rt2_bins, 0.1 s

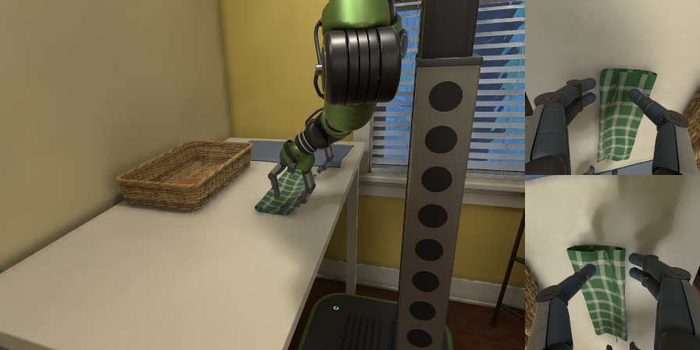R 232 -129 829, 25 -1 -97, -97 0 -25, 46, tips 0 -32 145, 12 31 147, -12 31 147. L 232 126 828, 25 0 -97, 97 1 25, 46, tips 0 32 145, 12 -31 147, -12 -31 146. Base. Camera -44 963 1220, 36 -87 -35, -93 -36 -7

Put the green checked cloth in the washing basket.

0 129 133 129 127 137 128 160 128 128 128 128 128 128 128 128 128 129 123 129 128 136 128 161 128 128 128 128 128 128 128 128 128 128 128 128
